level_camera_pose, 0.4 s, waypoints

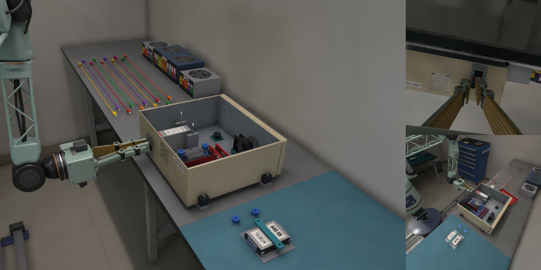R -174 630 951, 87 0 49, -49 5 87, 12. Base. Camera 1512, 2 52 85, 100 -5 0
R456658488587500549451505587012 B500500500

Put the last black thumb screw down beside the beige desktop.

R455658487587500549451501587007
